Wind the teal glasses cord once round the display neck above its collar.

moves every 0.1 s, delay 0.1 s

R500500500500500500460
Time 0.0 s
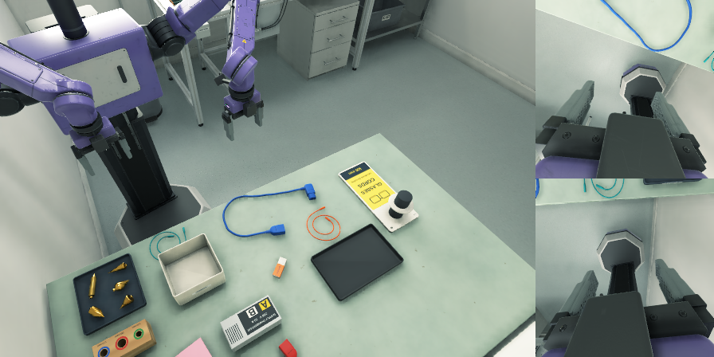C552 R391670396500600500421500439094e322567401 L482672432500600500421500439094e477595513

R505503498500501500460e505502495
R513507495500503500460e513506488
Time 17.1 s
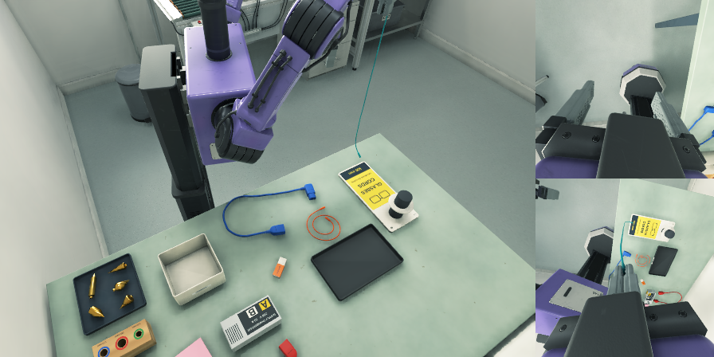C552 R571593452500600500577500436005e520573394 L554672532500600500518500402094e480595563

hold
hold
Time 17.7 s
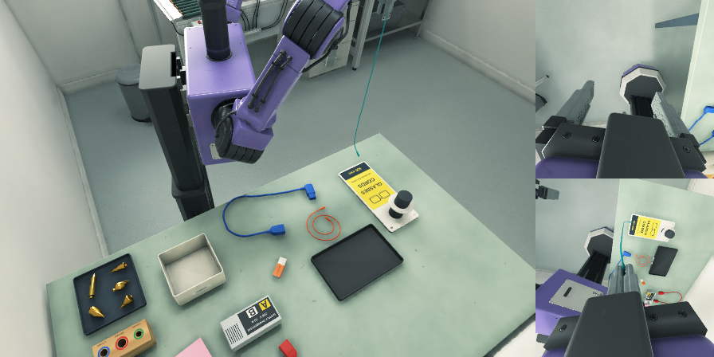C552 R571593452500600500577500436005e520573394 L554672532500600500518500402094e480595563

hold
hold
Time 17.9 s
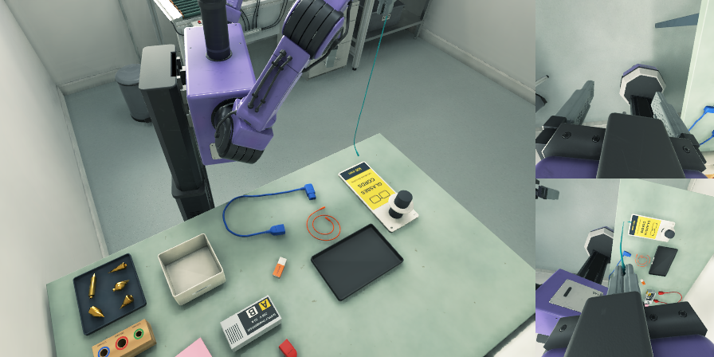C552 R571593452500600500577500436005e520573394 L554672532500600500518500402094e480595563

hold
hold
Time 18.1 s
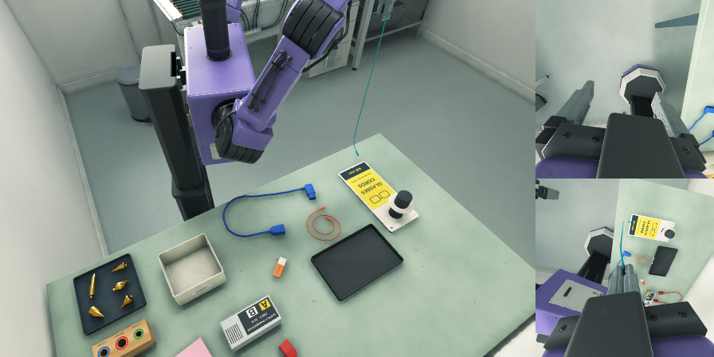C552 R571593452500600500577500436005e520573394 L554672532500600500518500402094e480595563

hold
hold
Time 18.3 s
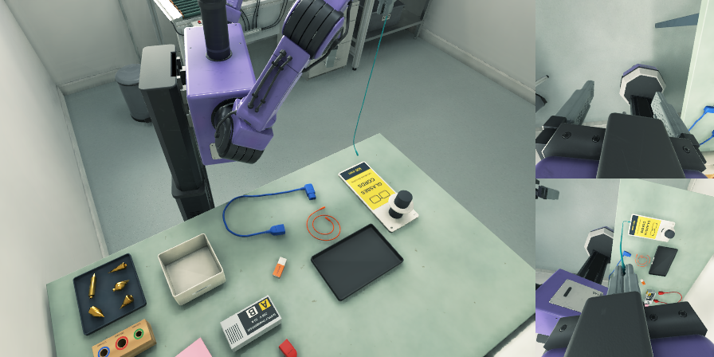C552 R571593452500600500577500436005e520573394 L554672532500600500518500402094e480595563

hold
hold
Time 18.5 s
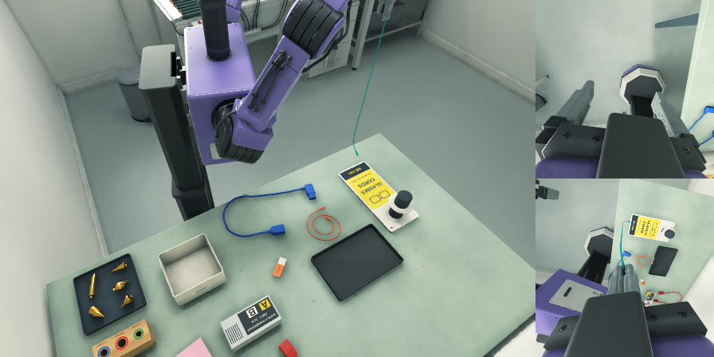C552 R571593452500600500577500436005e520573394 L554672532500600500518500402094e480595563

hold
hold
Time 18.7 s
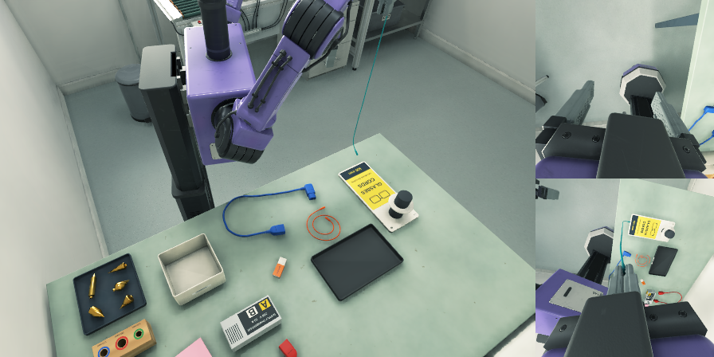C552 R571593452500600500577500436005e520573394 L554672532500600500518500402094e480595563

hold
hold
